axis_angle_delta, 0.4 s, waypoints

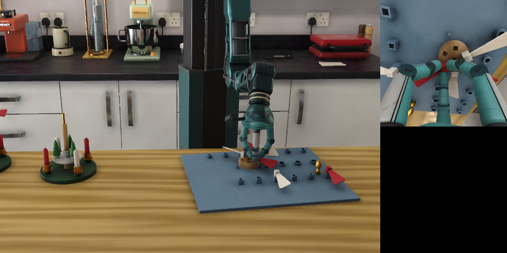R 453 -125 50, 0 0 -100, -82 57 0, 10, tips 0 -13 152, 12 7 152, -11 6 152. Base. Camera 1500 -803 600, -86 38 -35, 40 92 1

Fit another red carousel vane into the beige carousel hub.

position: -0.1 0.1 0.1; rotation: 0.09 0.05 0.99 0.8; gripper: 1.6; thumb: 0.0 -0.3 0.0; index: 0.3 0.1 0.0; middle: -0.3 0.2 0.0
base: 0.0 0.0 0.0
